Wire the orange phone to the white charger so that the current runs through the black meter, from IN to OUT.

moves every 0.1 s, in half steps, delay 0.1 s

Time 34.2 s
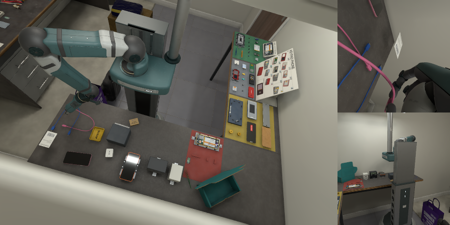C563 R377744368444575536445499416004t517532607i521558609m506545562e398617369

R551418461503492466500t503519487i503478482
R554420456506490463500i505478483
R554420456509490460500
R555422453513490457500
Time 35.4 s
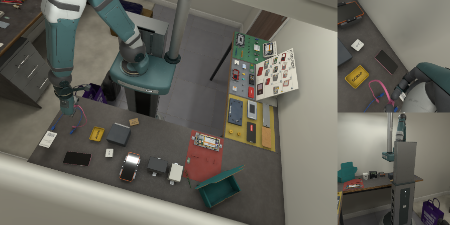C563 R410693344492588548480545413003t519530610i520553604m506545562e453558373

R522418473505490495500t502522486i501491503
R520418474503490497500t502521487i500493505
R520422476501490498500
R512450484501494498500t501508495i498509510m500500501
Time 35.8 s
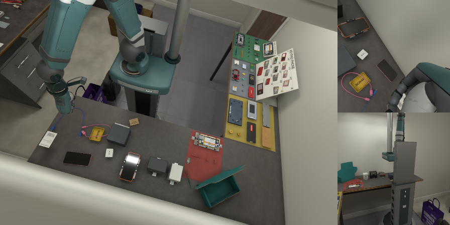C563 R414675338491586550489549413000t518538607i523537595m506545562e466554381

Rt500501498i497514512m500499505
Rm500499507
Rm500499508
Rm500500506
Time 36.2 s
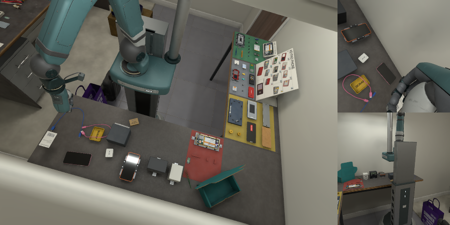C563 R416668336490586550492549413000t517537609i522541598m506544566e469554384

Rm500500505
hold
Rt501503497
Rm500500501
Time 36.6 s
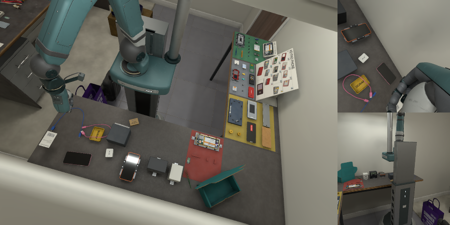C563 R416669336490586550492549413000t517537609i522542599m506543573e469554383

hold
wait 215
R496510499t501502497i498510508
R493522496499500502500t501496498i497517509
R485542492t500490499i496524509
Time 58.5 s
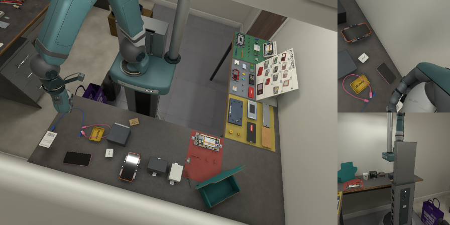C563 R415670336490586550492549413000t517537609i521543599m506543574e468554382

R478560489497500503500t500488498i496524507
R471578487495502505500t500489500i498515501
R470590488494502508500t500494500
R471598492491500511500t500498499
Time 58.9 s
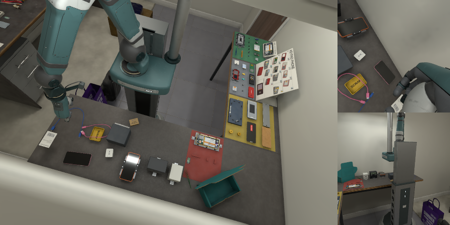C563 R411682334488587548490547412015t517525608i517568608m506543574e459557375

R473600493489500513500
R478600496488500516500
R479600500486500518500
R482602501485500519500
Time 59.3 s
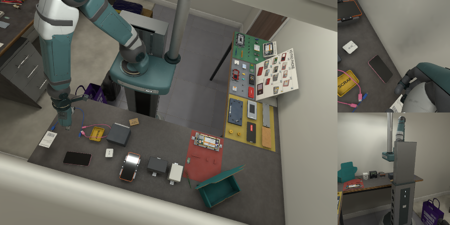C563 R405703332481589542486540410018t517524607i517571608m506543574e444565362

R482602503485500521500
R485602504485500521500
R485604506484500523500
R487604506484500523500
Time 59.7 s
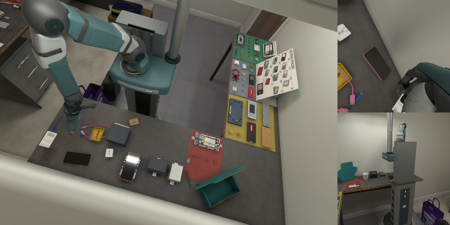C563 R400725333469589533481528406018t517524607i517571608m506543574e428582351

R488604508484500525500
R488604508482500526500
R490602507482500526500
R492590508486500525500
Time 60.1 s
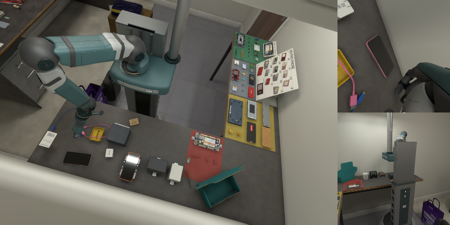C563 R396751334452585522476511404018t517524607i517571608m506543574e411618341

R496576507489500520500
R497554503492500515500
R496534501494500510500
R498516501
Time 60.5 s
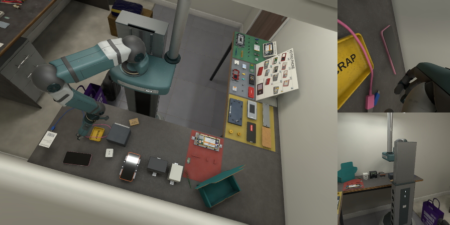C563 R395764335442580516475502403018t517523607i517571608m506543574e409635340

hold
hold
R500512500
R499528502
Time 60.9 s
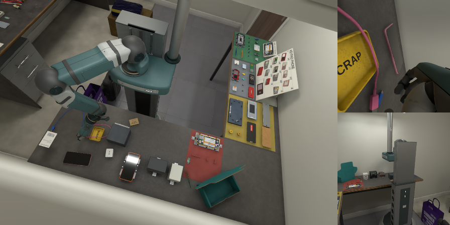C563 R394766335440579515475500403018t517523607i517571608m506543574e409638340

R497540505500502500500
R497542503
R499532502
R500518500
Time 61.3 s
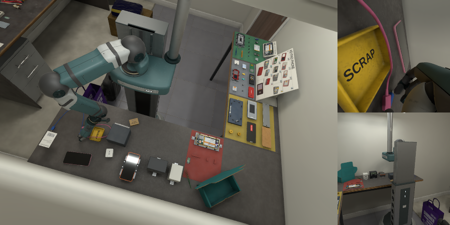C563 R394774336441579516475500403018t517523607i517571608m506543574e408645341

R502508499
hold
Rt501505500i500495500
hold
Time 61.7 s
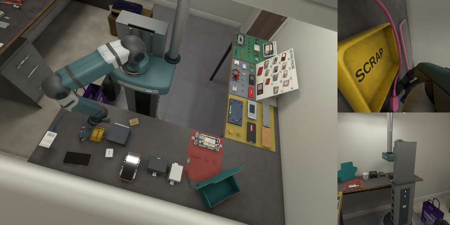C563 R394776336441579516475500403018t516524607i517571607m506543574e409648341

R500502500
Ri501495500
hold
Rt501501500i501495500
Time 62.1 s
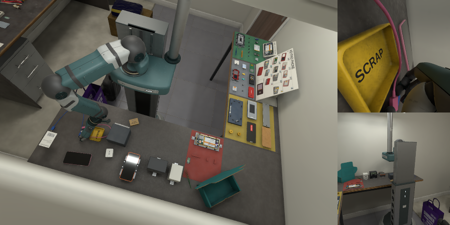C563 R394776336441579515475500403011t517528606i517566607m506543574e409648341

Rt501502500i500496501
Rt501503500i500496501
Rt501504500i501496500
Ri501495500
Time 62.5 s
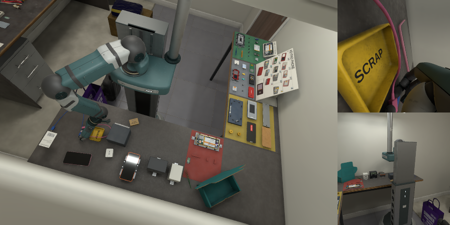C563 R394776336440579515475500403008t517530606i518562608m506543574e409647341

Rt501503498i501496498
Rt501511495i502489494m500500497
Rt502519490i503483489
Rt503520489i504482489m500500497
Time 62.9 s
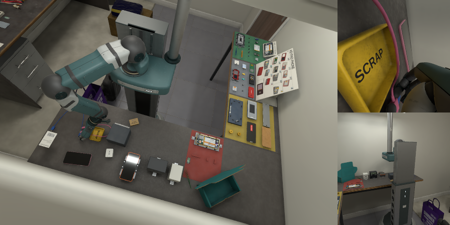C563 R394776336441579515474500403004t517533606i519560607m506544572e409648341

Rt503521488i504480488m500500497
Rm500500497
Rt503521487m500500497
R500496500m500500497
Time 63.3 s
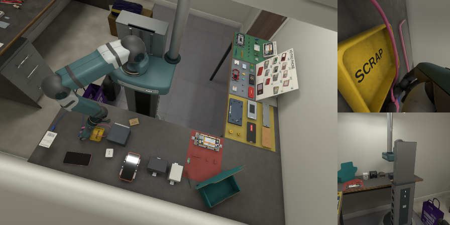C563 R394776336441579515475500403003t517533606i518560607m506544569e409647341

R498492501
R498486501t503520487m500500497
R500482500t502516490i503484490m500500497
R500472500t501512493i502487493
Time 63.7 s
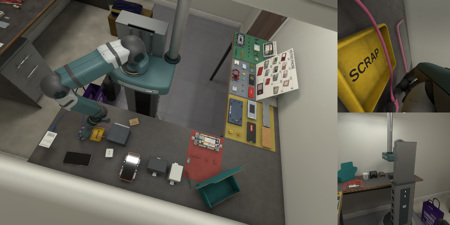C563 R394774336441579516475500403003t518533607i518560608m506544566e408646341

R500464500t501509495i502490495m500500497
R501460502m500501498
R500462500
R500470500
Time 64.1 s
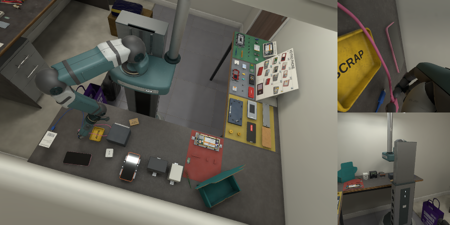C563 R394765336441579516475500403004t518533606i519560608m506544562e408637341

R500480500
hold
R498498501
hold
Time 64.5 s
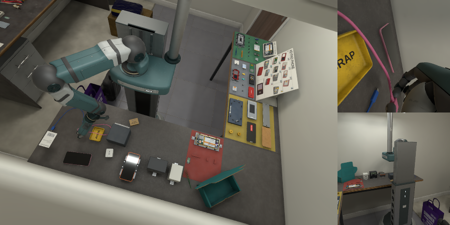C563 R394763336441579516475500403004t518533606i519560608m506545562e408634341

hold
R498502492500498500500
R496506480500496500500
R494512464500494500500
R491518453500492500500
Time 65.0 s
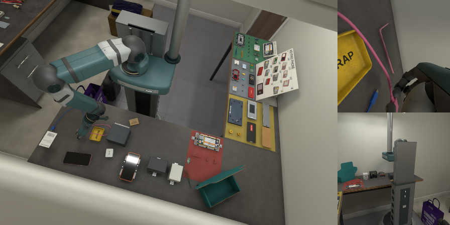C563 R393764333440579514476500403004t518533606i519560608m506545562e410635339

R491524446500490500500
R491528446500490500500
R494530456t501511494i501489494
R496532470499496498500t501513493i501487493
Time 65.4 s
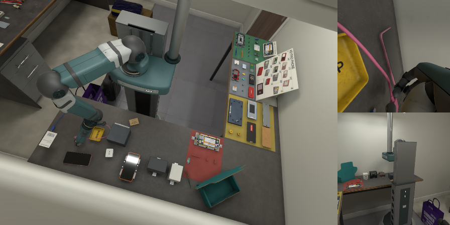C563 R391768323439579511482500402004t518533606i519560608m506545562e412638336

R500530484m500501500
R502526493t501509495i502490495
R502518499
R499508498t501507496i501492496
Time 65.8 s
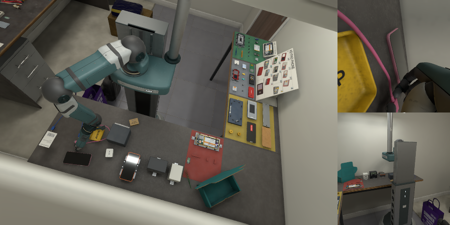C563 R391775319440579510484500401004t518533607i518560608m506545562e414643334

R502504499t500503499i500497499
Rt500499500i500501500
Rt500496501i499503500
Rt500495500i499505500
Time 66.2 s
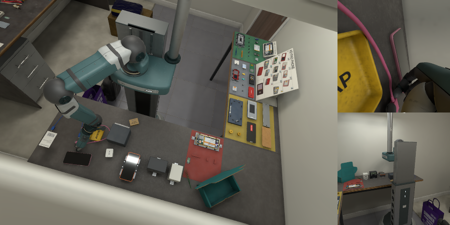C563 R391776319440579509484500401005t517533607i518560608m506545562e414644334

hold
Rt500497500
Ri500502500
R498500501
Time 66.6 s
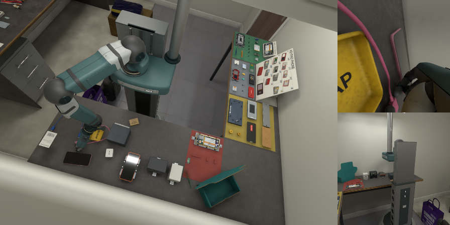C563 R391776319440579510484500401012t517528606i518564608m506545562e414644334

R492502500t501499500
R488504501500502500500
R490502503
R494502502i499501501
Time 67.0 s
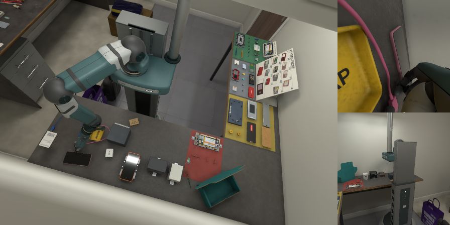C563 R389776319440579510483500401013t518527606i518565607m506545562e413644335

hold
Rt500504501i500496501m500498512
hold
Ri501495500
Rt500503500i501495500
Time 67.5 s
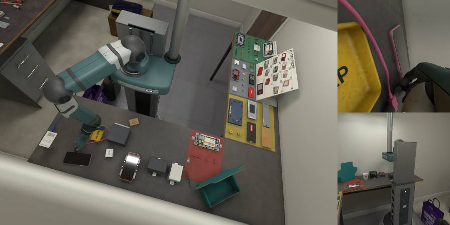C563 R389776319440579510483500401008t517530606i518563608m506543571e413644335

Rt500503500i500495500
Rt500502500i500498500
Rt501506496i501493496m500500499
Rt502514492i503486491m500500497
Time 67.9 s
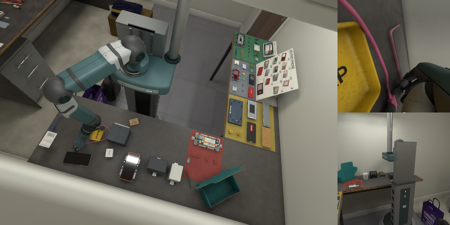C563 R389776319440579510483500401004t517532607i518560608m506543574e413644335

Rt503520487i504480486
Rt503520488i504481487m500500497
Rt503522487i504479486m500500497
R500498500m500500497
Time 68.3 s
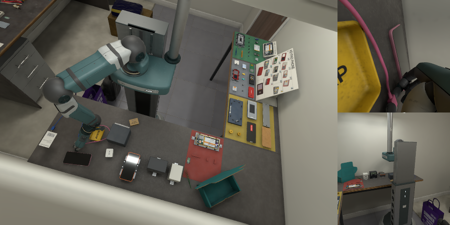C563 R389776319440579510483500401003t518533606i519560607m506543571e413644335

R500492500m500500497
R500486500t502520487i504480487m500500497
R500482500t501517490i503483490m500500497
R500474500t501512493i503487493m500500497
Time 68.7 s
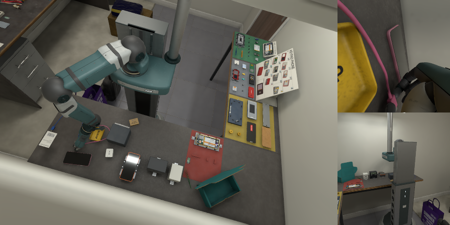C563 R389774319440579510483500401003t518533607i518559608m506543567e413643335

R500464500t501510494i502489494m500500497
R500460500
R498460501m500501498
R498470501
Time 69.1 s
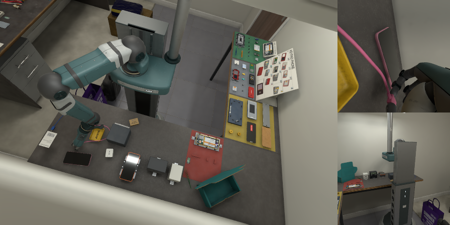C563 R389766319440579510483500401003t517533606i520559608m506543563e413634335

R500480500
hold
hold
R498500501
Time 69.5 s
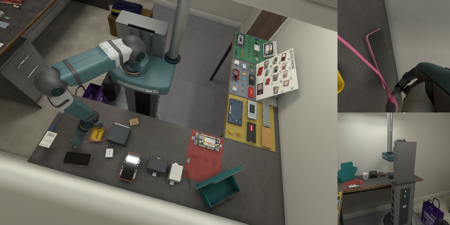C563 R389763319440579510483500401004t518533607i519559608m506544563e413631335

hold
hold
hold
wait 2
R504492501
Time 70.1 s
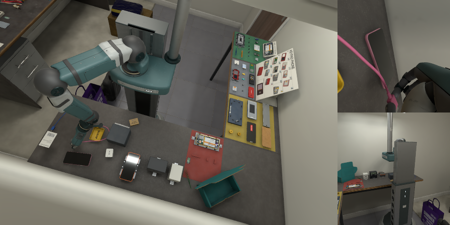C563 R389763319440579510483500401004t518533607i519559608m506544563e413631335

R508482500501498502500
R512468499501496502500
R516456500502496501500
R523440500504494499500
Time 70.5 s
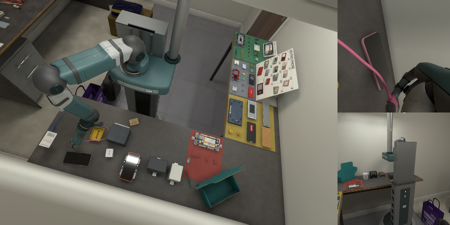C563 R391756319439579509486501401004t518533607i519559608m506544563e415625335

R529424500504492501500
R533412499506488500500i502488493m500501500
R535406498512488497500t501513493i502486491
R535402500515486496500t501515492i502484490
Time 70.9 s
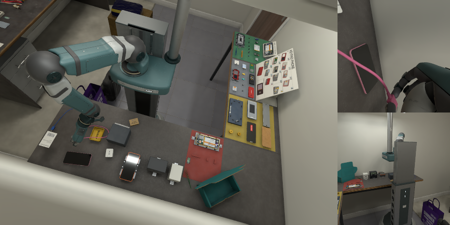C563 R398738319439579509494506400004t518533606i521559608m506545562e422605336

R535400500517486495500t502517490i501482488
R534400501521484492500t503519488i503480486
R532400503524484491500t503522486i504478484
R530400502524482491500
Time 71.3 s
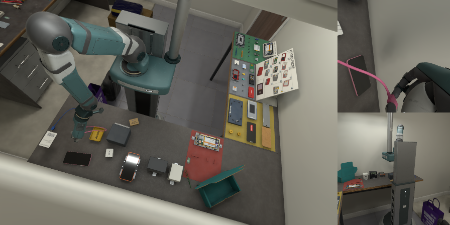C563 R405719319441580512505518402004t518533607i518559608m506545563e433585342

R529400500523482492500
R527398499521484492500
R524396497521484492500
R522396496519482493500
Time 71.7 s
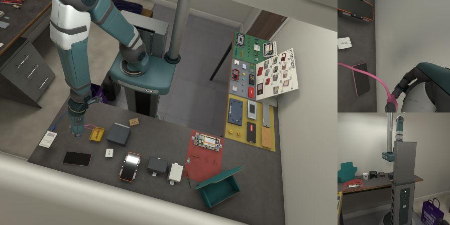C563 R411697320443581517519533407004t518533607i518559608m506545563e451564360

R521398492515482496500
R525402487512482497500
R532406481510480497500
R539412475508478500500
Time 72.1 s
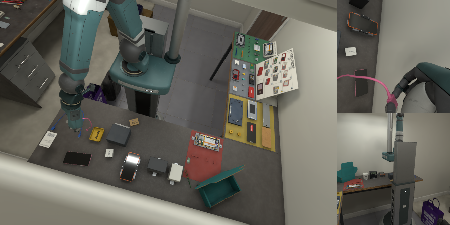C563 R418673317443580517534542416004t518533607i518559608m506545563e470554381

R548418470506476500500
R559428465504472501500
R568440460502472501500
R578454459502470499500
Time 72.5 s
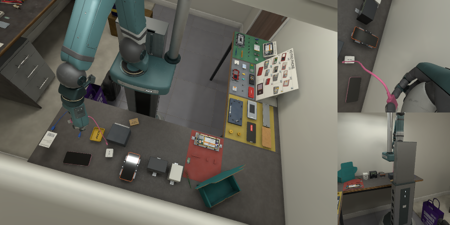C563 R430658310439579508549545426004t518533607i518559608m506545563e477553392

R584464460502470499500
R592476464500470500500
R598486466500468500500
R604494473500468500500
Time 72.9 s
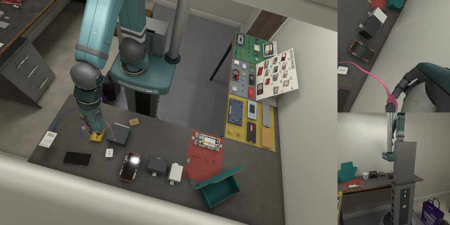C563 R446652304439579496563546437004t518533607i518559608m506545563e478553395

R610500477500468500500
R610504486502468499500
R610506492502468499500
R613508501502468499500
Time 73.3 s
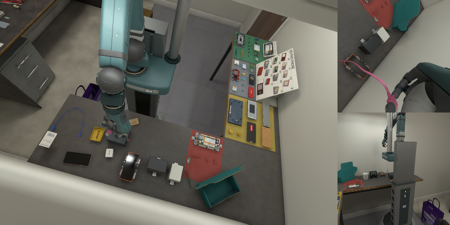C563 R467652300441579482576547455004t518533607i518559608m506545563e478553396

R613510510502466499500
R613512516502466499500
R612514520502468499500
R609518525502468499500
